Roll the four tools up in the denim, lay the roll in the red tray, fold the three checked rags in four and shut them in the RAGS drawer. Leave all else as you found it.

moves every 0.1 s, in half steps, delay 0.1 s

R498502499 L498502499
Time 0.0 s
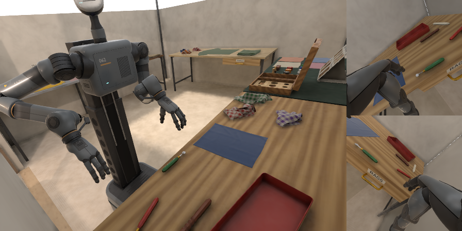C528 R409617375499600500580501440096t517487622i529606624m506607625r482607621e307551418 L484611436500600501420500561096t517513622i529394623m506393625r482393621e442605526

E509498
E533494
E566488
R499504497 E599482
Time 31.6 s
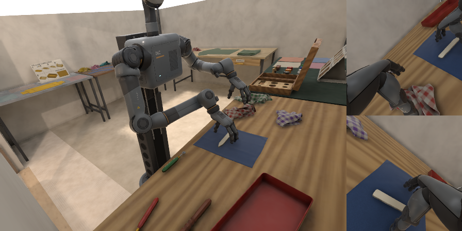C528 R552635436500600500570500429096t517488622i529606623m506606624r482604622e451597419 L586614496500600500439500579096t517513622i529394623m506393625r482393621e531574595

R480488465500498500500t500518501i499485501m500487500r501488500
R465484442t500515500i499487500m500488500r501489500
R456478429500496500500t500513500i499487500m500488500r501488500
R449478421500496500500t500506500i499488500m500488500r501488500e434474457
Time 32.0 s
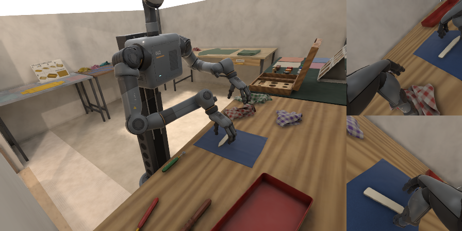C528 R548633429500600500571500430067t517507623i527588625m506592624r483593621e445596416 L586614496500600500439500579096t517513622i529394623m506393625r482393621e531574596

R448480422500496500500t500505500i500495500m500488500r501488500e431468458
R447488424500496500500t500504500i500496500m500495500r500495500e429464463
R444494424500494500500m500496500r500495500
R439498423499494502500t500499500i500499500m500500501
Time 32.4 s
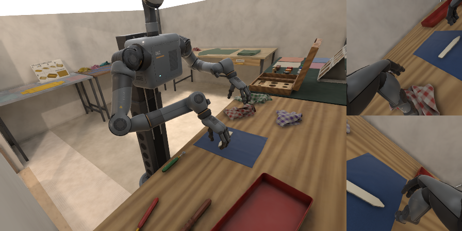C528 R536628412500600500573500432047t517515623i526578625m506578624r485579621e430589407 L586614496500600500439500579096t517513622i529394623m506393625r482393621e531574596

R436500420499494502500t500505500i500497500m500497500
R432502419500494500500t500502500i500499500m500499500e419438479
R426502420500492500500t500506500i500496500m500498500e419428481
R424502420500492500500t500499500i500501500m500501500e422422487
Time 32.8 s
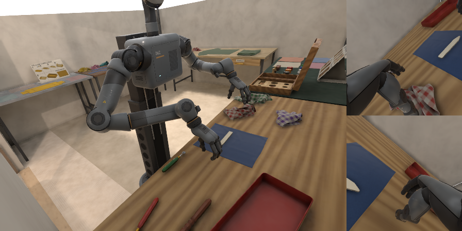C528 R523628395500600500577500436041t517518623i526575625m506576625r485577621e413578402 L586614496500600500439500579096t517513622i529394623m506393625r482393621e531574596

R424502423498492499500t500499500i500501500m500501500e430418490
R424502423498492499500
R423504424500492500500
R423504427499492502500m500499500
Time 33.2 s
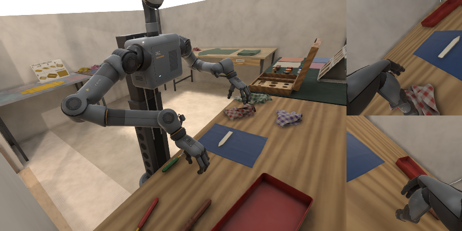C528 R506628378500600500581500441042t517518623i526576625m506577625r485577621e398561400 L585614496500600500439500579096t517513622i529394623m506393625r482393621e531574596

R426502430499492502500
R429502435500492500500
R431504439500494500500
R434506445500494500500
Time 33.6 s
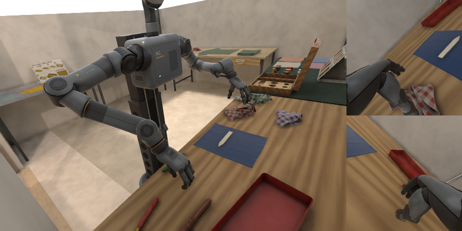C528 R490628363500600500584500446042t517518623i526576625m506576625r485577621e391542400 L586614496500600500439500579096t517513622i529394623m506393625r482393621e531574596

R436508449500494500500
R437514454499494502500
R437518457499494502500
R439520461500494500500
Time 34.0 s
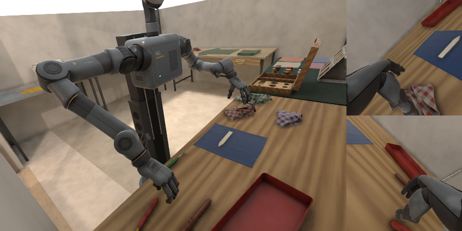C528 R475629352500600500587500450042t517518623i526576625m506576625r485577621e391529399 L586614496500600500439500579096t517513622i529394623m506393625r482393621e531574596

R442522467502496501500
R454520474502496501500
R467514483
R484508491
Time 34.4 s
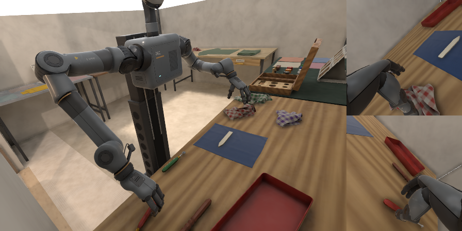C528 R463633344500600500589500454042t517518623i526576625m506576625r485577621e395522396 L585614496500600500439500579096t517513622i529394623m506393625r482393621e531574596

hold
hold
hold
hold
hold
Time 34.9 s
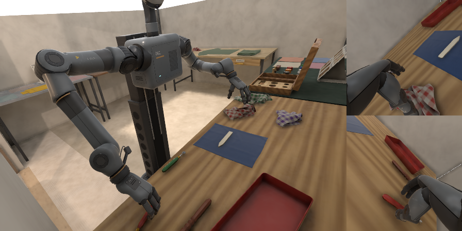C528 R461633343500600500589500454042t517518623i526576625m506576625r485577621e395522396 L586614496500600500439500579096t517513622i529394623m506393625r482393621e531574596

R500506500
R500512500
R498520499
R501526498
R501528498
